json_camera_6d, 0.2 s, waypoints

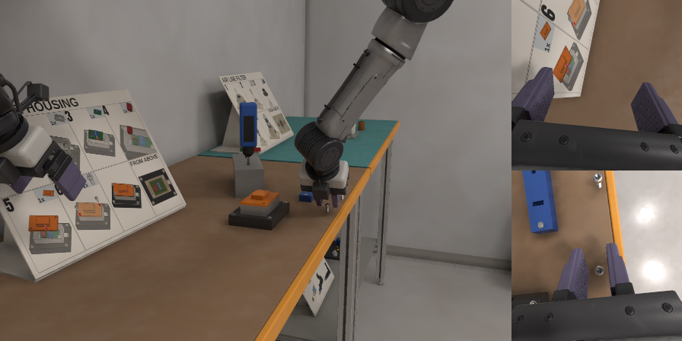R 160 58 1078, 22 61 76, 94 8 -33, 25. L -316 19 739, 24 63 74, 92 9 -37, 94. Base. Camera 347, -1 -97 -24
{"right": {"position": [0.160, 0.058, 1.078], "rotation": [0.263, -0.786, 0.559, 0.940, 0.077, -0.334], "gripper": 0.025}, "left": {"position": [-0.316, 0.019, 0.739], "rotation": [0.297, -0.772, 0.562, 0.925, 0.086, -0.371], "gripper": 0.094}, "base": [0.000, 0.000, 0.000]}

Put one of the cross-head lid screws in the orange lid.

{"right": {"position": [0.161, 0.058, 1.078], "rotation": [0.263, -0.786, 0.559, 0.939, 0.077, -0.334], "gripper": 0.000}, "left": {"position": [-0.316, 0.019, 0.739], "rotation": [0.297, -0.772, 0.562, 0.925, 0.086, -0.371], "gripper": 0.094}, "base": [0.000, 0.000, 0.000]}
